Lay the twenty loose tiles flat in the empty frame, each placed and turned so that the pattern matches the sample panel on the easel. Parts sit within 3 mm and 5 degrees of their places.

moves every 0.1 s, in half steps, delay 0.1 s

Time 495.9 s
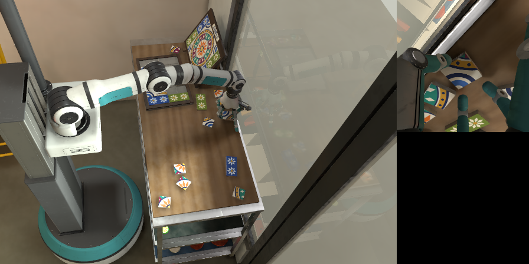C557 R571878522500600500400500498063t500461646i612463630m523532647r477532647l388464629e484777486

R498514498m497495500r503496500
Rt500504500m497497500r503496500
Rt500502499m498498499r501498499l501500501
Rt500502499i497501502m498498499l504501504
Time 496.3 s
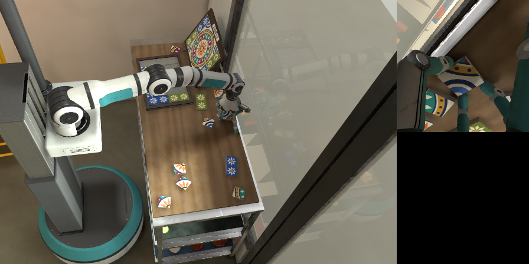C557 R571880522500600500400500498055t500465647i612463630m521529647r480529647l388464630e484779486

Rt500505499i496502504m497495499r502496499l505502505
R498486498i496502504m498496499l506502505
R498468498i498501502
R496454498500504500500l504501503
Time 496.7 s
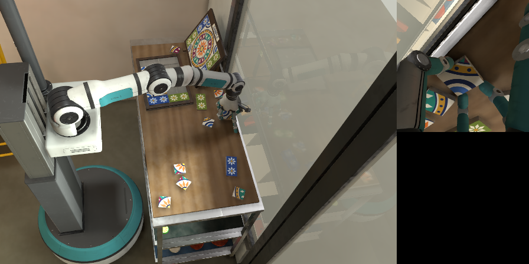C557 R571878523500600500400500498054t500465647i607466635m520528647r480528647l394466635e484777486

R490448501500510500500l505501503
R479452510500524502500i499500501l505501503
R467462518500544502500
R456476525500560502500
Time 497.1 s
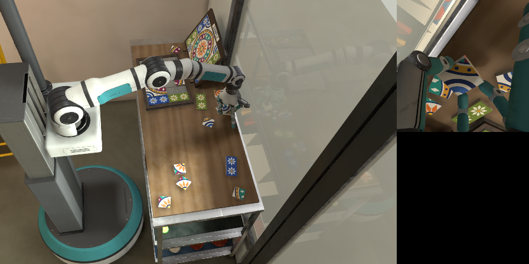C557 R568869525499600500401500516054t500465647i606466635m520528647r480528647l399467639e481766487

R448484530502570502500
R444490532502576504500
R444492534502580504500
R442492534502582504500
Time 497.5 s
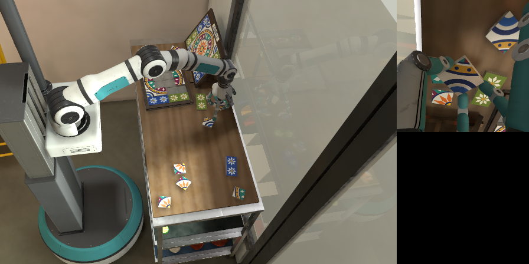C557 R556867532498600502425498566054t500465647i606466636m520528647r480528647l400467639e477756490

R440492534502582502500m500496499r501497499l501501501
R440494532502582502500
R440496534504582502500
R442496534504582502500
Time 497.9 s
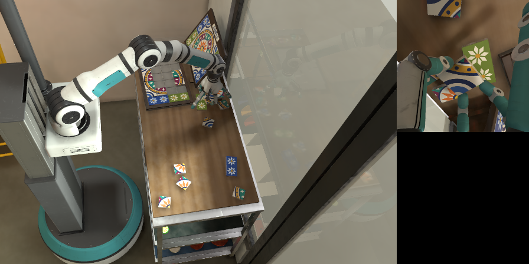C557 R544866540499600505476495597054t500465647i606466636m521527647r480528647l401468639e471747493

R440496534504582502500
R440498534504582500500
R440500534504582500500
R440502534504582500500
